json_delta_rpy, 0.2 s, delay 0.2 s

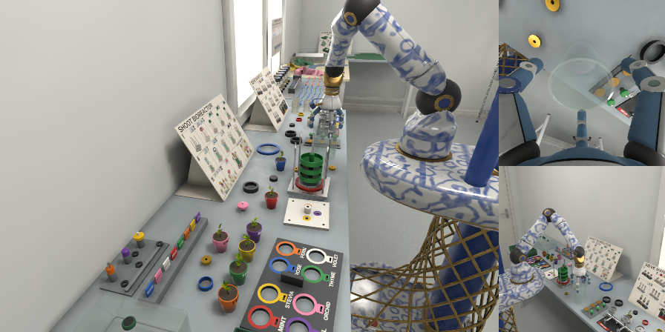R 405 -197 132, 0 1 -100, 38 -92 0, 125, tips 0 -70 146, 61 35 146, -61 35 147. Base. Camera 164 996 602, 40 -78 -48, -89 -45 -2

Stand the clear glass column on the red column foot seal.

{"arm": {"grip": 0.83, "thumb": {"thumb_x": 0.0, "thumb_y": 5.6, "thumb_z": 0.0}, "index": {"index_x": -3.7, "index_y": -2.2, "index_z": 0.2}, "middle": {"middle_x": 2.6, "middle_y": -1.2, "middle_z": 0.5}}}
